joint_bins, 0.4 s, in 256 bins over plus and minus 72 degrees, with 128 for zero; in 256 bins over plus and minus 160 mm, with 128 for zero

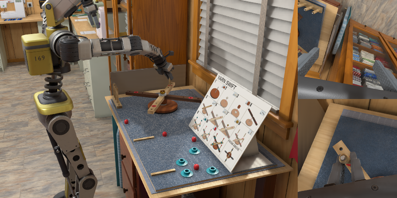R joints 88 -1 -120 47 -94 36 39, 663 14 139, 54 20 -82, 36 -93 0, 13. L joints 144 81 -103 122 -71 108 -136, 323 340 437, 26 0 -97, 0 100 0, 110. Torso joints 475. Base. Camera -227 -1614 778, 38 84 -39, 90 -43 -2

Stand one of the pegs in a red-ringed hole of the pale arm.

129 129 128 129 128 128 128 60 128 128 128 128 128 128 128 255 128 128 128 128
